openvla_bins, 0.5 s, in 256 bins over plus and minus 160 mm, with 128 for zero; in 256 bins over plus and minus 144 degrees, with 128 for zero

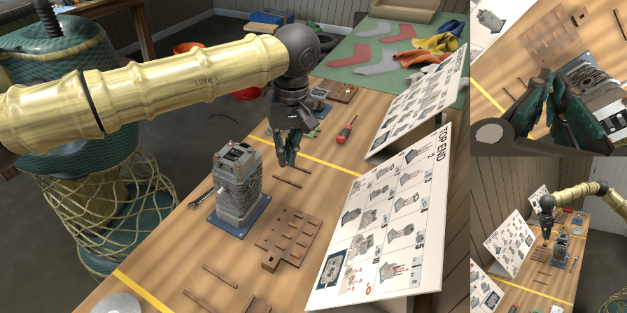R 111 -6 650, 5 75 66, -99 9 -3, 6. Base. Camera 655, -4 -75 -66

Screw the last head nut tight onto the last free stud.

76 93 125 126 93 96 11 128 128 128
